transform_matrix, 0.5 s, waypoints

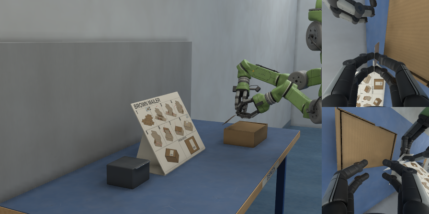R 514 -138 992, -10 56 -82, -14 81 57, 33, tips 19 -24 147, 18 25 146, -18 24 146, -18 -24 147. L 476 -13 998, 86 0 -51, -51 0 -86, 0, tips 18 3 146, 18 -8 146, -18 -8 146, -18 3 146. Base. Camera -94 1845 1350, 47 -87 -17, -88 -48 0
right matrix: -0.985 -0.140 -0.104 0.514 -0.174 0.808 0.562 -0.138 0.005 0.572 -0.820 0.992; gripper: 0.033; thumb: 0.019 -0.024 0.147; index: 0.018 0.025 0.146; middle: -0.018 0.024 0.146; ring: -0.018 -0.024 0.147
left matrix: -0.002 -0.505 0.863 0.476 -1.000 0.000 -0.003 -0.013 0.002 -0.863 -0.505 0.998; gripper: 0.000; thumb: 0.018 0.003 0.146; index: 0.018 -0.008 0.146; middle: -0.018 -0.008 0.146; ring: -0.018 0.003 0.146
base: 0.000 0.000 0.000

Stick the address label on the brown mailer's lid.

right matrix: -0.987 -0.130 -0.095 0.510 -0.161 0.808 0.566 -0.147 0.003 0.574 -0.819 0.994; gripper: 0.034; thumb: 0.019 -0.025 0.147; middle: -0.018 0.025 0.147; ring: -0.018 -0.025 0.147
left matrix: -0.002 -0.502 0.865 0.472 -1.000 0.005 0.001 -0.022 -0.005 -0.865 -0.502 1.000; thumb: 0.018 -0.007 0.141; index: 0.018 0.009 0.138; middle: -0.018 0.008 0.137; ring: -0.018 -0.010 0.140
base: -0.044 -0.081 -0.033
